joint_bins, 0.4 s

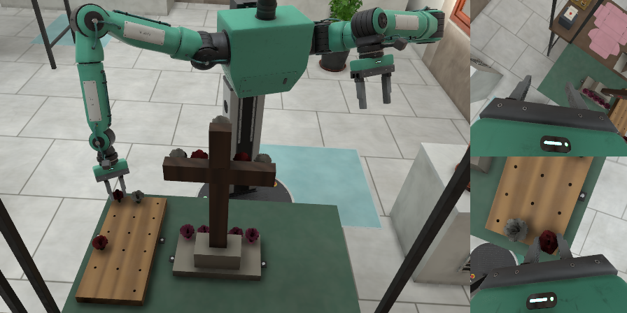R joints -15 117 -50 109 33 6 65, 361 -634 864, 41 7 -91, 17 -99 0, 33. L joints 116 29 -87 97 -94 94 72, 633 99 1303, 50 5 -87, 9 -100 0, 72. Torso joints 677. Base. Camera 1352 -564 1845, -72 26 -65, 31 95 4

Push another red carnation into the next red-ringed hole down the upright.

138 152 119 140 133 138 133 59 128 128 128 128 128 128 128 166 128 128 128 128
